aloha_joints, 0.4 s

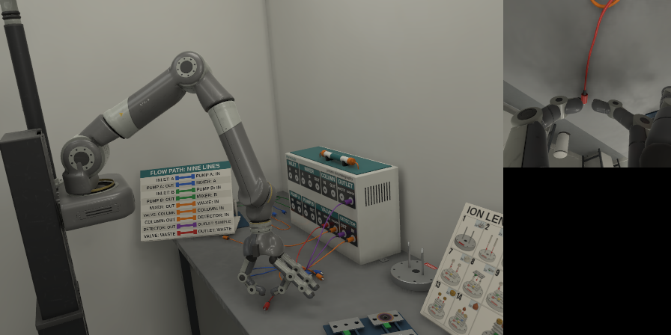R joints 15 54 -26 109 24 23 -22, 438 -349 36, -7 -17 -98, 74 -67 7, 13, tips 0 -19 158, 30 125 157, 0 17 160, -30 124 157. Torso joints 960. Base. Camera 2 -1414 689, 36 90 -25, 91 -40 -11
[0.269, 0.947, -0.449, 1.904, 0.416, 0.409, -0.391, 0.09, 0.000, -0.019, 0.158, 0.030, 0.125, 0.157, 0.000, 0.017, 0.160, -0.030, 0.124, 0.157, 0.960, 0.000, 0.000, 0.000]

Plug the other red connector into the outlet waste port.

[0.292, 1.003, -0.412, 1.879, 0.452, 0.359, -0.372, 0.09, 0.000, -0.019, 0.158, 0.030, 0.124, 0.157, 0.000, 0.017, 0.160, -0.030, 0.124, 0.157, 0.960, 0.000, 0.000, 0.000]
